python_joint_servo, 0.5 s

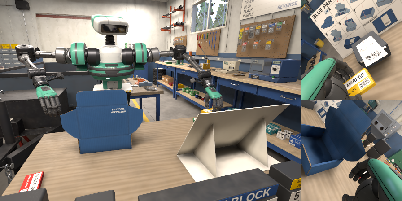R joints 33 97 -45 127 86 -28 0, 426 -279 967, 13 9 -99, 83 54 16, 39, tips 15 20 124, 21 74 125, 4 74 125, -13 74 122, -28 77 109. L joints 38 100 -59 95 91 -29 9, 433 563 913, 0 0 -100, -99 -15 0, 40, tips 15 -18 124, 21 -73 126, 4 -73 125, -13 -72 122, -27 -70 109. Torso joints 293. Base. Camera 1259 -1 1252, -93 22 -29, 23 97 0
right.servo_j([0.584, 1.689, -0.783, 2.211, 1.499, -0.488, 0.003])
right.gripper.move(0.039)
right.move_thumb(0.015, 0.020, 0.124)
right.move_index(0.021, 0.074, 0.125)
right.move_middle(0.004, 0.074, 0.125)
right.move_ring(-0.013, 0.074, 0.122)
right.move_little(-0.028, 0.077, 0.109)
left.servo_j([0.666, 1.741, -1.021, 1.653, 1.590, -0.501, 0.155])
left.gripper.move(0.040)
left.move_thumb(0.015, -0.018, 0.124)
left.move_index(0.021, -0.073, 0.126)
left.move_middle(0.004, -0.073, 0.125)
left.move_ring(-0.013, -0.072, 0.122)
left.move_little(-0.027, -0.070, 0.109)
torso.move(0.293)
base.move(0.000, 0.000, 0.000)

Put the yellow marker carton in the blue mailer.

right.servo_j([0.584, 1.688, -0.782, 2.211, 1.497, -0.489, 0.005])
right.move_index(0.021, 0.073, 0.125)
right.move_little(-0.028, 0.076, 0.109)
left.servo_j([0.673, 1.747, -1.002, 1.834, 1.610, -0.508, 0.013])
left.gripper.move(0.025)
left.move_thumb(0.015, -0.031, 0.122)
left.move_index(0.021, -0.066, 0.124)
left.move_middle(0.004, -0.069, 0.125)
left.move_ring(-0.013, -0.071, 0.122)
